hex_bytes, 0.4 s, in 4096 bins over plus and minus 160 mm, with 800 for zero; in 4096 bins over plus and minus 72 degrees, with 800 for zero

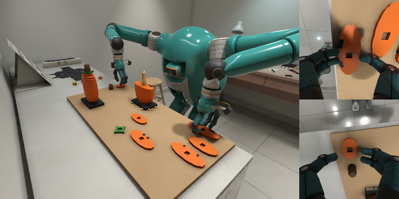R -180 362 974, 1 100 0, 58 -1 -81, 51, tips 0 -35 132, 12 33 133, -12 34 133. L 211 379 515, -1 100 0, -77 -1 -63, 44, tips 0 31 130, 12 -30 130, -12 -30 130. Base. Camera 1206, 1 44 90, 100 -1 0

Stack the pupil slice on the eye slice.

80080080080080080097B80080080080080080080080080079580D6B1800800800C528007E67F58008167FD800800800800800800
